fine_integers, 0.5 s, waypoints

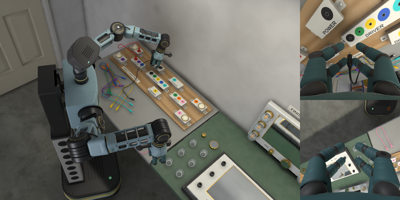R 323 -458 389, 0 0 -100, 0 100 0, 20, tips 19 -18 131, 19 18 131, -19 18 131, -19 -18 131. L 541 345 125, -23 5 -97, -21 -98 0, 22, tips 19 19 131, 19 -19 131, -19 -12 130, -19 11 129. Base. Camera 90 -972 1500, 20 58 -79, 97 -24 7
32307,-45832,38898,4,-31399,0,2008,1858,-1793,13127,1857,1834,13120,-1857,1834,13119,-1857,-1834,13120,54102,34532,12497,-30795,3332,3627,2191,1857,1920,13124,1857,-1891,13109,-1857,-1154,12950,-1857,1143,12935,0,0,0

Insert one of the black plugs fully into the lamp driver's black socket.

32224,-45832,38934,6,-31394,-20,2007,1858,-1814,13133,1857,1857,13136,-1857,1857,13136,-1857,-1857,13136,54811,34362,9661,-30598,3335,4343,2183,1857,1836,13125,1857,-1858,13107,-1857,431,12210,-1857,-427,12190,1,-2,0
